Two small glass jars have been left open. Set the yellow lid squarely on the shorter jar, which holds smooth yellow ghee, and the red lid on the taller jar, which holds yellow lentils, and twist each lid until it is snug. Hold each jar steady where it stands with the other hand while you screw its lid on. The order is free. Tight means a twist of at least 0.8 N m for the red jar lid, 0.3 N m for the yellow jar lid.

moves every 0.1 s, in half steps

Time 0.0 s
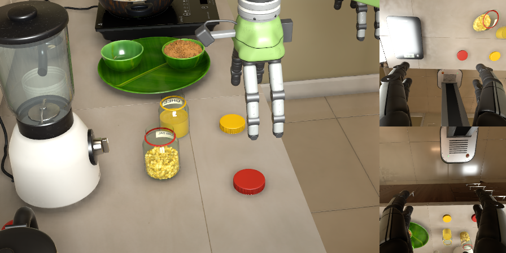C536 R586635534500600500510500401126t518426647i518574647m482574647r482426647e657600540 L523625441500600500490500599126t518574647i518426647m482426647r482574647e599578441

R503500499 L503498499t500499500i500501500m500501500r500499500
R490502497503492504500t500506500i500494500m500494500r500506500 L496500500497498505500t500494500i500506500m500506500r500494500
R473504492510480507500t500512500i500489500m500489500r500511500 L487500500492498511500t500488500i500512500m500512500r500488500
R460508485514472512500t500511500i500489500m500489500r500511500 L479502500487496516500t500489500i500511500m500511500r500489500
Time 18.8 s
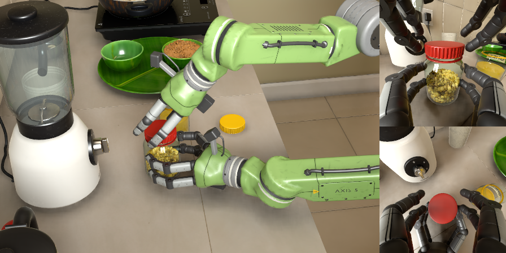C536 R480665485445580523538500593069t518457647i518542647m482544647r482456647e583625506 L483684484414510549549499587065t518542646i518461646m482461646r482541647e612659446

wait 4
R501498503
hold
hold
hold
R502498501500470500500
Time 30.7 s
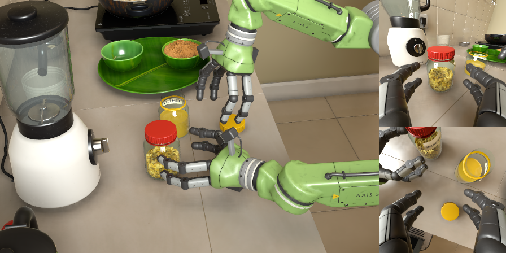C536 R513674512473595485450500587084t518450647i518550647m482550647r482450647e601640532 L493678479419511557557500582090t518553646i518447647m482447647r482553646e619658442

R526554539506470489500e502530517 L540472497499508502500
R520548534505476491500e500524513 L536474501502508501500
R513534523503484495500e498514508 L525480504502506501500
R509522514502490496500e500506504 L518486505500504500500e503502499
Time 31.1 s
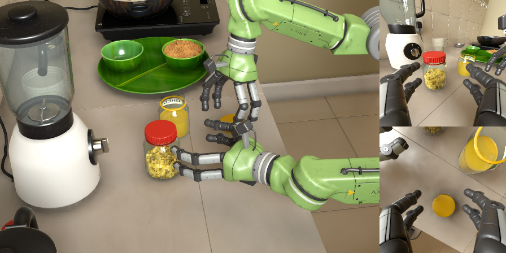C536 R516684518481597484437501578084t518450647i518550647m482550647r482450647e602646535 L499674479421510561561500579090t518553646i518447647m482447647r482553646e625657441

R506510506501494498500 Le503498499
L504496500500502500500
hold
hold
hold
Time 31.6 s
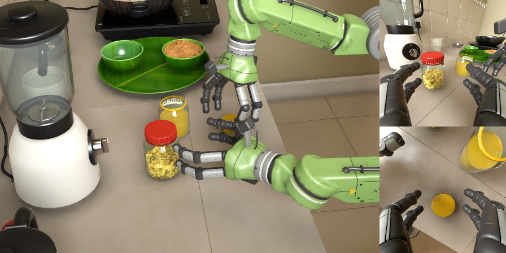C536 R517685519482597484436501577084t518450647i518550647m482550647r482450647e602646535 L500674480422511562562500578090t518553646i518447647m482447647r482553646e626657441

R500510500t500504500i500498500m500498500r500503500
R500520500t500510500i500493500m500492500r500509500
R503522499t500512500i500489500m500489500r500512500
R503518499i500489500m500489500r500512500
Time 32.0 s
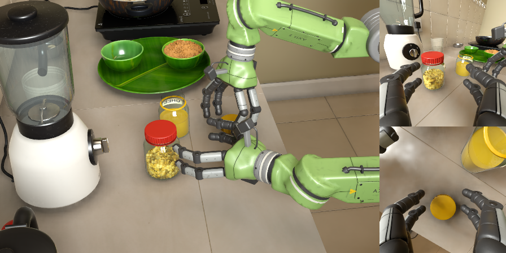C536 R517688519482597484436501577069t518459647i518544647m482544647r482457647e603647535 L500674480422511562562500578090t518553646i518447647m482447647r482553646e626657441

R503510499t500505500i500489500m500488500r500512500 L509502505500498500500
R503502499502498501500t500508500i500488500m500488500r500512500 L516508513498494499500
Rt500511500i500489500m500488500r500505500 L521514520498492499500
R503502499500498500500t500506500i500494500m500500499r500499500 L522516526499492497500
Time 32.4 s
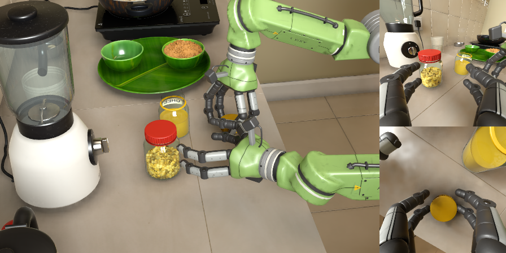C536 R517689519481597485435500576046t518469647i518531647m482536647r482467647e603648535 L502675482420512559559500581090t518553646i518447647m482447647r482553646e629658442

R503502499498498499500t500503499i500496499m500495499r500505499 L521518532499492497500
R501498503498496499500t500508497i500486496m500483496r500518496 L518520537499492497500
R493482517499490502500t500516494i500476491m500472492r500528492 L516520543496492498500
R486462531499482502500t500519493i500473489m500466489r500534488 L512520545496492498500
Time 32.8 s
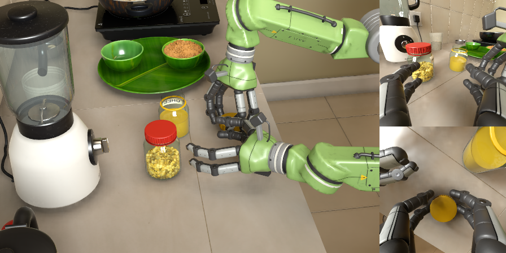C536 R516688520482597483432500573020t518480644i518516643m482535646r482468646e602647536 L506680489417514554554500584090t518553646i518447647m482447647r482553646e634658445

R477444542499472502500t500510496i500486494m500469491r500530490 L505516550499496497500
R468434546499468502500t500487505i500519507m500491500r500507500 L496514554499498497500
R456434540500466500500m500489500r500508500 L480508558
R448436529500466500500m500487500r500509500 L469504561498502499500
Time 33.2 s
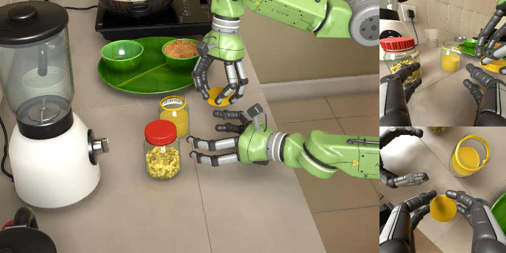C536 R509676529486597479417500556025t518478645i518519645m482535647r482466647e592637540 L504683501416516551552500585090t518553646i518447647m482447647r482553646e630658449

R443442512500468500500m500486499r500512499 L459498560500508500500
R439450499500470500500m500485499r500514499 L450496555502510501500
R442458489502474501500m500484498r500515498 L447498548503512504500
R449466486501480503500m500483497r500517497 L450500539503516506500
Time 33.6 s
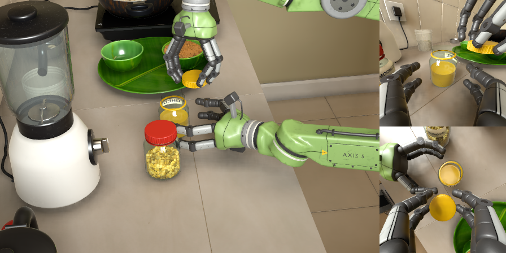C536 R496665530492597476407501536036t518474647i518526646m482533648r482466648e577621542 L494683514419515557557500582090t518553646i518447647m482447647r482553646e617658455

R463480484501486503500m500481496r500518496e456466492 L464500524504516505500e459506508
R476490485501492503500m500480495r500520496 L479496509504512505500
R492494489m500479495r500521495 L493498501
Rm500478494r500522494
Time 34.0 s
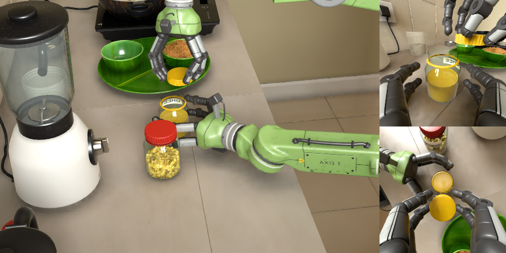C536 R490663528493597476404501529036t518474647i518526646m482533648r482466648e571615541 L488684518424510564564500577090t518553646i518447647m482447647r482553646e609660456

R505498498502500501500m500477493r500524494 L505498498500502500500
Rm500476493r500525493
Rm500475492r500526493 L501498498
Rm500474492r500527492
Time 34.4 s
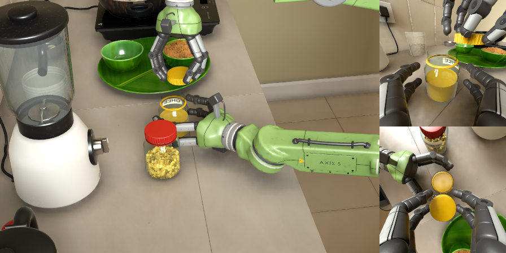C536 R490663528493597477404500529036t518474647i518526646m482533648r482466648e571615541 L488684518424511564565500576090t518553646i518447647m482447647r482553646e608660456

Rm500473491r500528491
R504498497m500472491r500529491 L504496497
R505498496m500470490r500530490 L505496496
Rm500469490r500531490
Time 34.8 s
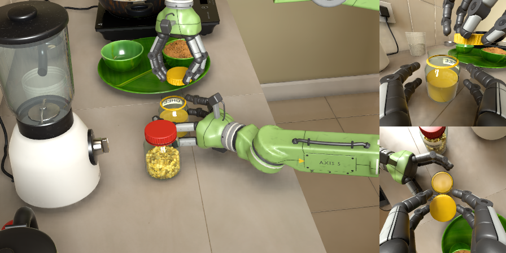C536 R490663527493597477404500529036t518474647i518526646m482533647r482467647e570615541 L488684518424511564565500576090t518553646i518447647m482447647r482553646e608660456

Rm500468489r500532489 L502498496
Rm500467489r500533489
Rm500466488r500534488
Rm500465488r500535488 Lt500491500i500505500m500505500r500494500
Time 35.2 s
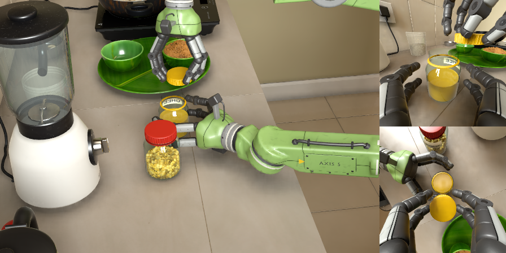C536 R490663527493597477404500529036t518474647i518526646m482533647r482467647e571616540 L488684517424511564565500576090t518553646i518447647m482447647r482553646e608660456

Rm500464487r500536487 Lt500485500i500510500m500511500r500488500
Rm500463486r500537486 Li500511500m500512500r500487500
Rm500462486r500538486 Lt500494500i500511500m500512500r500488500
Rm500461485r500539485 Lt500503500i500512500m500511500r500489500
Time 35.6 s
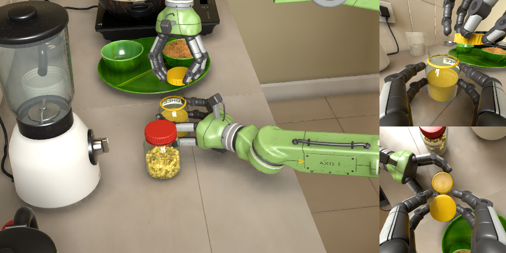C536 R490663527493597477404500529036t518474647i518526646m482533647r482467647e571616540 L488684517424511565565500576064t518540646i518460647m482460647r482539646e608660456

Rm500460484r500540484 Lt500510500i500505500m500505500r500495500
Rm500459484r500541484 Lt500495500i500507499m500508499r500492499
Rm500458483r500541483 Lt500479497i500524495m500525495r500474495
Rm500457483r500542483 Lt500467493i500539487m500540487r500459487
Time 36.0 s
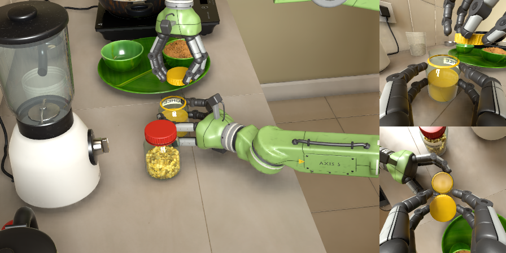C536 R490663527493597477404500529036t518474647i518526646m482533647r482467647e571616540 L488684517424511564565500576060t518538647i518462647m482463647r482538647e608660456

Lt500469491i500543484m500544484r500455484
Li500543484
hold
Lt500471492
Lm500544483
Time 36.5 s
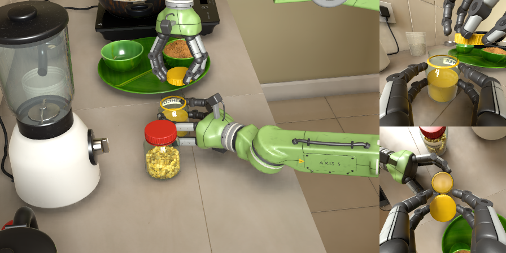C536 R490663527493597477404500529036t518474647i518526646m482533647r482467647e571616541 L488684517424511564565500576058t519537646i518463646m482463647r482538646e608660456

hold
hold
R500500479
R494504460
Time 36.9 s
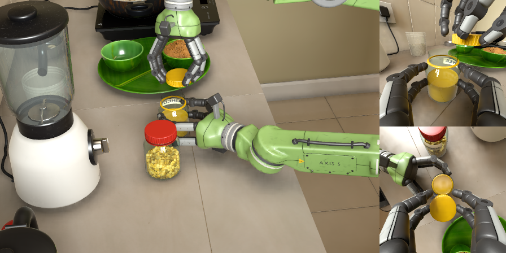C536 R489663526493597476404500529036t518474647i518526646m482533647r482467647e570615540 L488684517424511564565500576058t519537646i518463646m482463646r482538646e608660456

R491506450
R489506449
R491506459
R496504470
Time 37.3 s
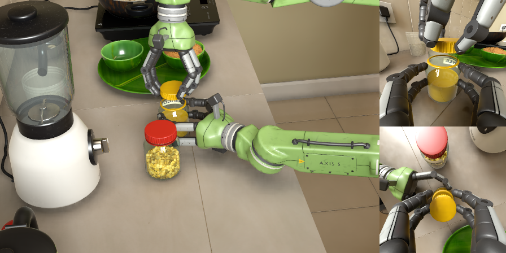C536 R486665515494597477404501529036t518474647i518526646m482533647r482467647e568612535 L488684517424511565565500576058t519537646i518463646m482463646r482538646e608660456

R500500484499500502500
hold
L503498499
hold
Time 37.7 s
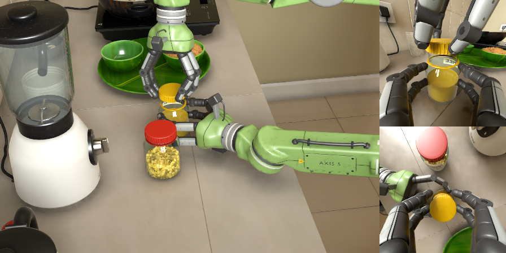C536 R486665514493597476404500529036t518474647i518526646m482533647r482467647e567612534 L488684517424511564565500576058t519537646i518463646m482463646r482538646e608660456

hold
R505500498
R505502498
R504506500
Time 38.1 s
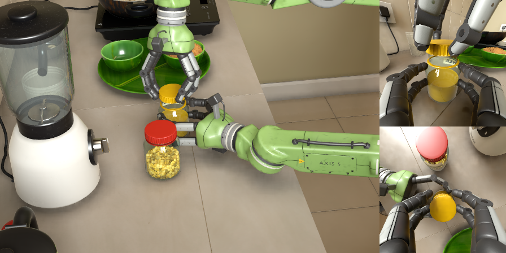C536 R486666514493597476404500529036t518474647i518526646m482533647r482467647e567613534 L488684517424511564565500576058t519537646i518463646m482463646r482538646e608660456

R504508500
R504508500
R505508498
R505508498
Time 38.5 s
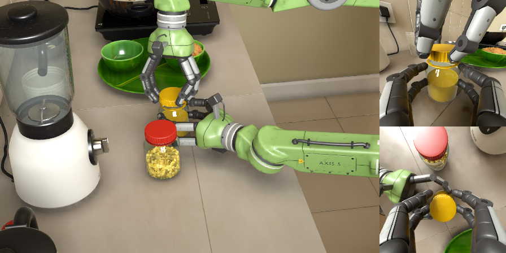C536 R486668514493597476404500529036t518474647i518526646m482533647r482467647e567614534 L488684517424511564565500576058t519537646i518463646m482463646r482538646e608660456

R505508498
hold
hold
R503504499500512500500
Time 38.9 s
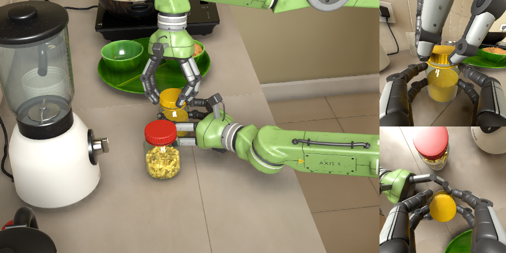C536 R486669514493597477405500530036t518474647i518526646m482533647r482467647e567615534 L488684517424511564565500576058t519537646i518463646m482463646r482538646e608660456

R502504501500528500500
R500504500500546500500
R499504502500558500500e516526495
R498504504500566500500
